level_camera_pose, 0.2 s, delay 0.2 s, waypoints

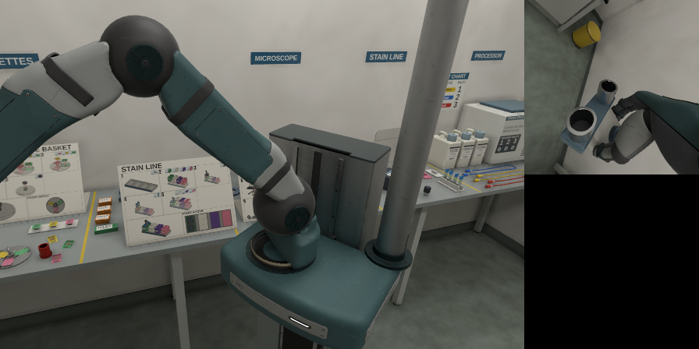R -551 449 302, -44 82 36, -40 18 -90, 52, tips 16 15 124, 24 82 125, 6 82 125. Base. Camera 796, 1 43 90, 100 -3 0
R362612326456582536460518410052t500500500i500500500m500500500 B500500500

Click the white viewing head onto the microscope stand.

R363611326456582536459518410038t503547482i498474495m499475493 B463500494
